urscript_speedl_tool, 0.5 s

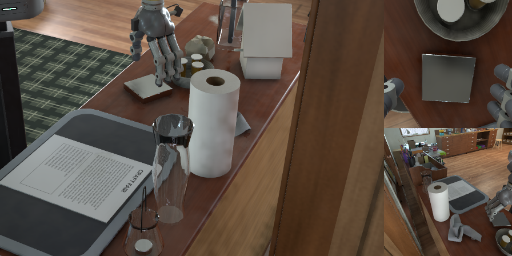R -68 834 1529, 0 100 0, 63 0 -78, 126, tips 0 -76 176, 30 73 178, 0 73 178, -30 74 178. Camera 916, 3 56 83, 100 -5 0

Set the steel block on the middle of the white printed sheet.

speedl(in_tool([-0.019, 0.002, 0.044, 0.00, 0.00, 0.04]), a=5)
rq_move(56)
set_thumb([0.000, 0.013, 0.001])
set_index([0.000, -0.004, 0.003])
set_middle([0.000, -0.007, 0.002])
set_ring([0.000, -0.007, 0.002])
